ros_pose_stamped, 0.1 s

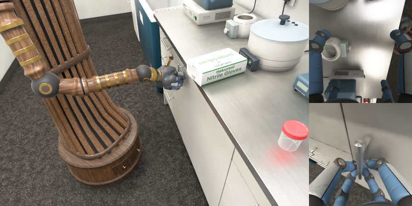R 535 287 736, 28 80 -53, 54 -59 -60, 1, tips 0 -9 176, 10 0 174, 0 11 175, -12 -2 176. L 653 471 1151, 0 0 -100, 0 -100 0, 195, tips 0 110 179, 110 0 179, 0 -110 179, -110 0 179. Camera 994 -586 1422, -46 60 -65, 83 55 -8
right_pose: {position: {x: 0.5346, y: 0.2874, z: 0.7357}, orientation: {x: -0.853, y: -0.192, z: -0.259, w: 0.411}}
right_gripper: {position: 0.0008}
right_thumb: {thumb_x: 0.0000, thumb_y: -0.0094, thumb_z: 0.1756}
right_index: {index_x: 0.0095, index_y: 0.0000, index_z: 0.1740}
right_middle: {middle_x: 0.0004, middle_y: 0.0110, middle_z: 0.1753}
right_ring: {ring_x: -0.0123, ring_y: -0.0021, ring_z: 0.1756}
left_pose: {position: {x: 0.6528, y: 0.4705, z: 1.1507}, orientation: {x: 1.000, y: 0.000, z: -0.001, w: 0.000}}
left_gripper: {position: 0.1954}
left_thumb: {thumb_x: 0.0000, thumb_y: 0.1097, thumb_z: 0.1789}
left_index: {index_x: 0.1097, index_y: 0.0000, index_z: 0.1789}
left_middle: {middle_x: 0.0000, middle_y: -0.1098, middle_z: 0.1788}
left_ring: {ring_x: -0.1098, ring_y: 0.0000, ring_z: 0.1788}

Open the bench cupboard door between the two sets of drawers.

right_pose: {position: {x: 0.5366, y: 0.2890, z: 0.7337}, orientation: {x: -0.853, y: -0.191, z: -0.260, w: 0.410}}
right_gripper: {position: 0.0000}
right_thumb: {thumb_x: 0.0000, thumb_y: 0.0066, thumb_z: 0.1646}
right_index: {index_x: -0.0135, index_y: 0.0000, index_z: 0.1580}
right_middle: {middle_x: 0.0004, middle_y: -0.0140, middle_z: 0.1573}
right_ring: {ring_x: 0.0137, ring_y: -0.0001, ring_z: 0.1576}
left_pose: {position: {x: 0.6527, y: 0.4704, z: 1.1509}, orientation: {x: 1.000, y: 0.000, z: 0.000, w: 0.000}}
